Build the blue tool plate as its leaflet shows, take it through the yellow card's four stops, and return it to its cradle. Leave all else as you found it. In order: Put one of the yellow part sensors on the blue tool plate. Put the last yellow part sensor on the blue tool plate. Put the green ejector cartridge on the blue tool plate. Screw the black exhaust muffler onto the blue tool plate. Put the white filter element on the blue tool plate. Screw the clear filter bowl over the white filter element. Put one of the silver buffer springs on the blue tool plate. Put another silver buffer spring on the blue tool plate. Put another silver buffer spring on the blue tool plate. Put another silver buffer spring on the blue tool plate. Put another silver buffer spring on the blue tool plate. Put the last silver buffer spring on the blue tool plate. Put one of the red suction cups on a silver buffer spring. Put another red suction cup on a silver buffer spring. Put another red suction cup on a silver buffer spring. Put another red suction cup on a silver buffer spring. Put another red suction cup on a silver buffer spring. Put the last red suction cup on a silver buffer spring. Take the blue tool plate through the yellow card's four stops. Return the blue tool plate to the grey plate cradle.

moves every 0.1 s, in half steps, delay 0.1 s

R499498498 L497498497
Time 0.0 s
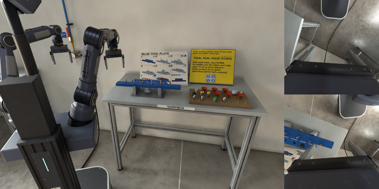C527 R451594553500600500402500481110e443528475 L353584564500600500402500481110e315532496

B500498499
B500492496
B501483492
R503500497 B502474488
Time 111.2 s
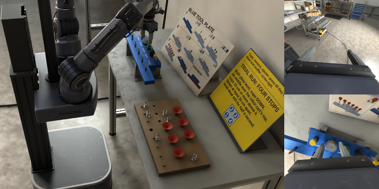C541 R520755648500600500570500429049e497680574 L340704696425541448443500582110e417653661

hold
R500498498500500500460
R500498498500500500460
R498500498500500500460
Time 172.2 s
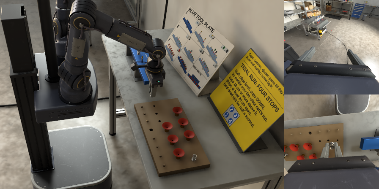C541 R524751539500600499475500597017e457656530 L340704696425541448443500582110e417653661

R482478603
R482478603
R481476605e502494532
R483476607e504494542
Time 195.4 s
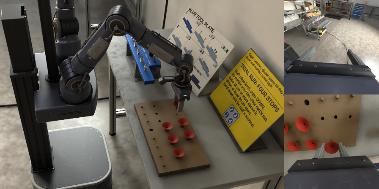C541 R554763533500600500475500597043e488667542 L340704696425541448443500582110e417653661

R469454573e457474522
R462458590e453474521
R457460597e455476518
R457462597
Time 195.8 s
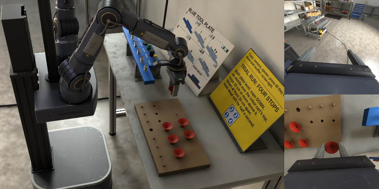C541 R548754548500600500476500597043e479661546 L340704696425541448443500582110e417653661

R459462597
R457462599
R459464597
R457466599
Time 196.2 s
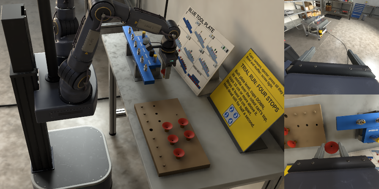C541 R539746569500600500476500597043e471657549 L340704696425541448443500582110e417653661

R457476599
R455486602
R457492601
R456494604e487502549
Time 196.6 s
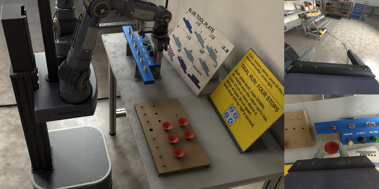C541 R530742590500600500476500597043e466656554 L340704696425541448443500582110e417653661

R454494604e485504553
R455494602
R455494602
R457496601
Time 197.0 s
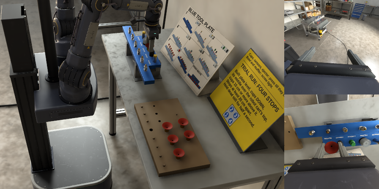C541 R521741612500600499476500597043e464657565 L340704696425541448443500582110e417653661

R455496602
R457494601
R455494602
R455494602
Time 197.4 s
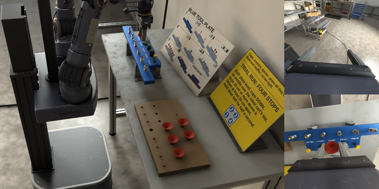C541 R512740634500600499476501597043e462660577 L340704696425541448443500582110e417653661

R454494604
R456494604
R456496604e487542572
R459496597
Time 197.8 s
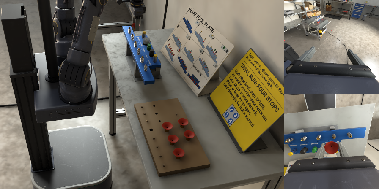C541 R503739656500600499476501597043e460666591 L339704696425541448443500582110e417653661

R464502582
R474510558
R485518531
R494520509
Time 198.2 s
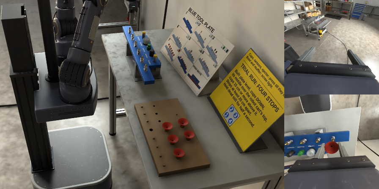C541 R497740672500600499475501597043e459675603 L340704696425541448443500582110e417653661

R500514498
R499508496
hold
R500500498
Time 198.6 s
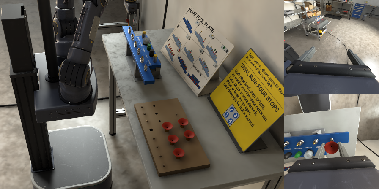C541 R497743673500600500476500597043e459676604 L340704696425541448443500582110e417653661

hold
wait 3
R499498496
R499498494
hold
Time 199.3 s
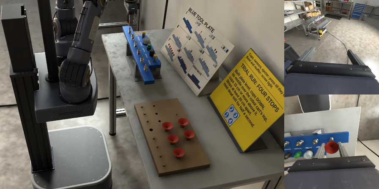C541 R497743673500600500475500597043e459676604 L340704696425541448443500582110e417653661

hold
hold
R500502498504500501500
R498504500508500501500
R500506500506500501500
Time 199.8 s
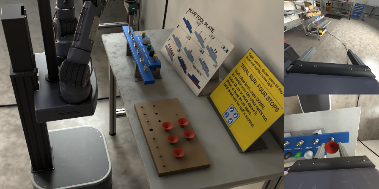C541 R497744672499600501475499597043e459676604 L340704696425541448443500582110e417653661

R498508498
R500514498
R500516498
R499518496
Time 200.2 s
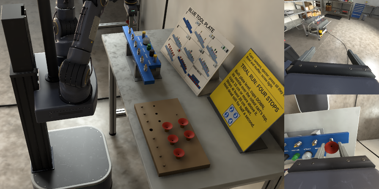C541 R497746673499600503475497597043e459675603 L340704696425541448443500582110e417653661

R497518496
R498516498
R498518498
R498520498
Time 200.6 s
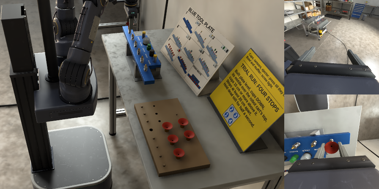C541 R497748673499600504475496597043e459675603 L339704696425541448443500582110e417653661

R498522498
hold
R497520496
R497514496
R497508496
R497502496
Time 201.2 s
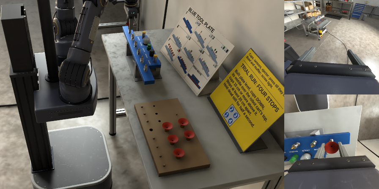C541 R497749673500600504475496597043e459676604 L339704696425541448443500582110e417653661

R497498496
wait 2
R497498496500500500510
R497498496500500500509
hold
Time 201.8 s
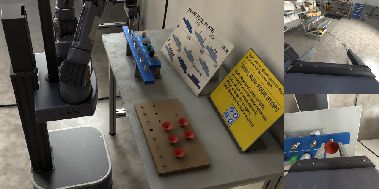C541 R497749673500600503475497597043e459675603 L340704696425541448443500582110e417653661

hold
hold
hold
R500496498
R500490498
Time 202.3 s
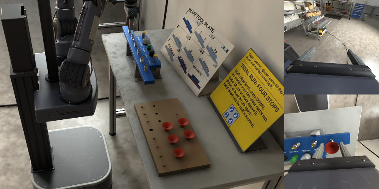C541 R497749673499600503475497597052e459675603 L340704696425541448443500582110e417653661

R500482498
R500474498
R501470494500500500504
R510472468
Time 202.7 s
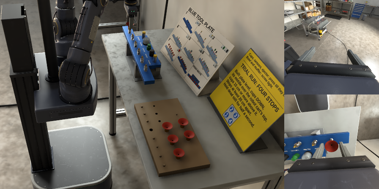C541 R497745673499600503475497597052e459675603 L340704696425541448443500582110e417653661

R523478437
R535488410
R540496395
R541502391498500500500e503462436
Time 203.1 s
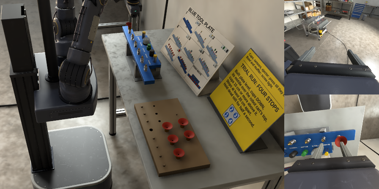C541 R501741662499600503475496597056e460668594 L340704696425541448443500582110e417653661

R543504389e503468438
R543506389
R543504389
R541504391
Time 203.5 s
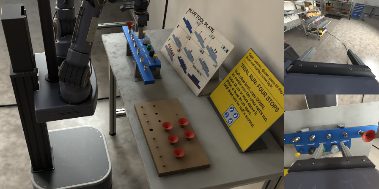C541 R510742639499600503475497597056e461661581 L340704696425541448443500582110e417653661

R541504389
R541504391
R541504391498500498500
R543506389
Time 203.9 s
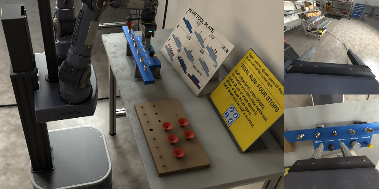C541 R519743617499600503475497597056e463657567 L340704696425541448443500582110e417653661

R541506393
R541504391498500500500
R541504391e508498464
R541508391
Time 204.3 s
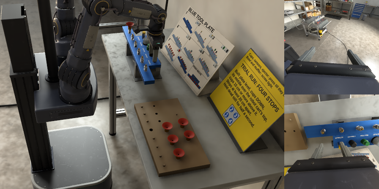C541 R528745594500600502475498597056e466656556 L340704696425541448443500582110e417653661

R541510393
R543514391
R541516393
R541520393498500498500
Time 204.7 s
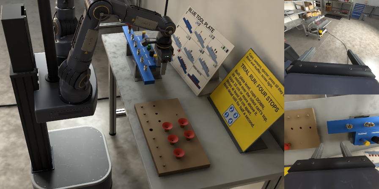C541 R537747571499600502475498597056e469657549 L340704696425541448443500582110e417653661

R541522393
R541522393
R541520391
R541520391
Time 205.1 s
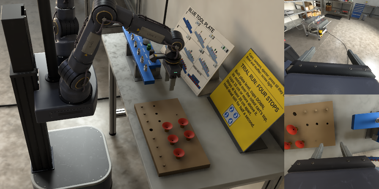C541 R545751549500600501475499597056e475659544 L340704696425541448443500582110e417653661

R540520395
R540520393
R538520397498500498500e550534485
R531522415
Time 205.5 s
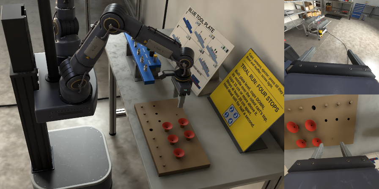C541 R554756527500600501475499597056e484665539 L340704696425541448443500582110e417653661

R523524439
R512524467
R502524489
R498516500
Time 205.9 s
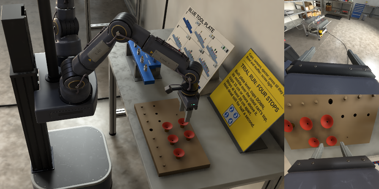C541 R559761513500600500475500597056e492671537 L340704696425541448443500582110e417653661

R498508500
hold
hold
hold
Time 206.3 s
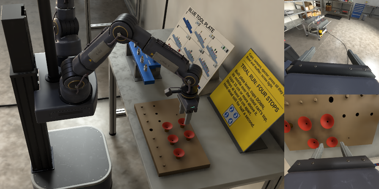C541 R560764513500600500475500597056e493671537 L340704696425541448443500582110e417653661

hold
hold
R496498503
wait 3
R498510500
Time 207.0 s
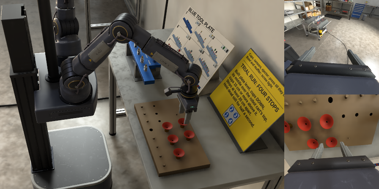C541 R559764514500600500475500597056e492671537 L340704696425541448443500582110e417653661

R498522502
R498538502
R498542500
R498536500
